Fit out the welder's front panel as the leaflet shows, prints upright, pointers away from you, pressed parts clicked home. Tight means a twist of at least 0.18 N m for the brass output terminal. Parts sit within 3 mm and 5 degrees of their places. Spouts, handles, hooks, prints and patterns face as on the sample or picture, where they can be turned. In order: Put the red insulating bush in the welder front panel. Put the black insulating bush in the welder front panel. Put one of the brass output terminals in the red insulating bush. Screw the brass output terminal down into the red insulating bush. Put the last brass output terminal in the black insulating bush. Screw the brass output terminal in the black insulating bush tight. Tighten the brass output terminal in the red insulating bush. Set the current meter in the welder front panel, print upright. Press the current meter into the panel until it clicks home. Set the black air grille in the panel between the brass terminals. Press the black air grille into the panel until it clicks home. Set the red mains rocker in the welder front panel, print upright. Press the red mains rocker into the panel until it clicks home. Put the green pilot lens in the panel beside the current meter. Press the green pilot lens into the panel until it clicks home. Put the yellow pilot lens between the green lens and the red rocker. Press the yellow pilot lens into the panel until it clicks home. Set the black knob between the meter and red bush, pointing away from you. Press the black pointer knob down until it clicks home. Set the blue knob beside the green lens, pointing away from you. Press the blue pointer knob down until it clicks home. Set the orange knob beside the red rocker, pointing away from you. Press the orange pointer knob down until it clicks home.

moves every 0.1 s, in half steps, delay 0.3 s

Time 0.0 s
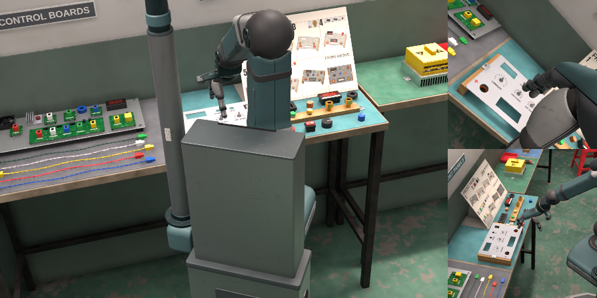C534 R481722643499600500473500596096t515488623i521606624m504606625e514626543

hold
B500500501
B501500505
B501500511
B502500518
B502500524
B503500529
B504500534
B505500539
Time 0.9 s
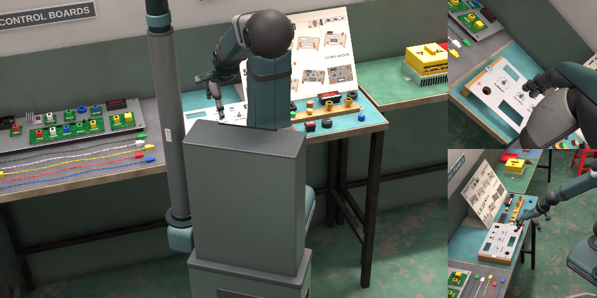C534 R477722643499600500470500595096t515488623i521606624m504606625e514626544

R498500500 B505500544
B505500549
B506500554
B507500558
B507500563
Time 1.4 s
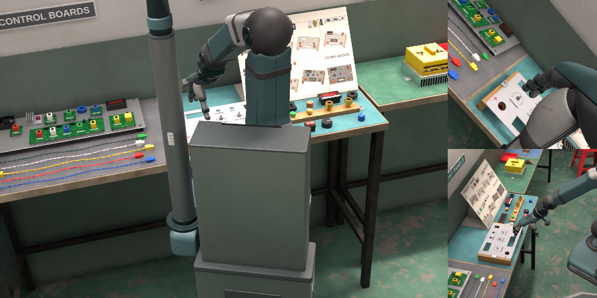C534 R463722640499600500457500590096t515488623i521606624m504606625e513626547

B508500567
B508501571
B508501574
B508501577
B509501579
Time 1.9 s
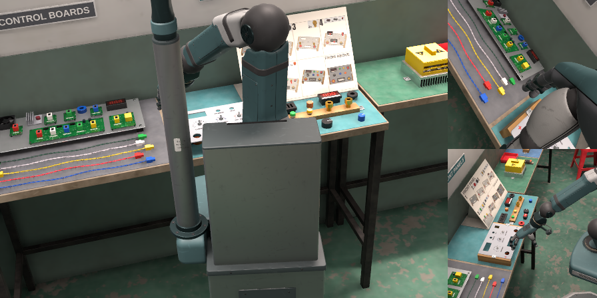C534 R440722630499600500436500577096t515488623i521606624m504606625e512626552

B510501582
B510501584
B510501586
R498500498 B510501588
B510501589
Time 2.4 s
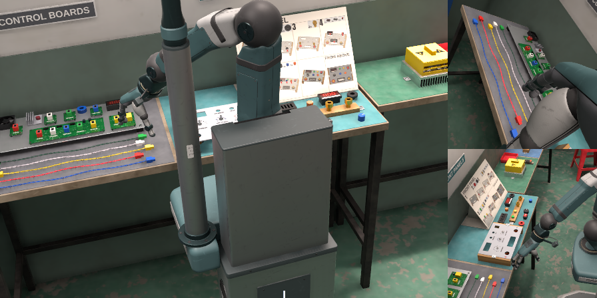C534 R417722612499600499416500555096t515488623i521606624m504606625e508626558

B510501590
B510501590
B510501590
B510501589
B510501589
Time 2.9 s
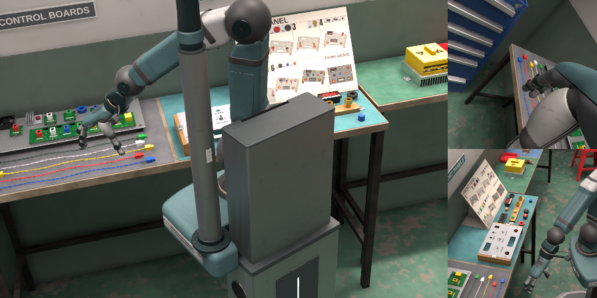C534 R400722587500600499404500528096t515488623i521606624m504606625e502626563

B510501587
B509501586
B509501584
B509501582
B509501579
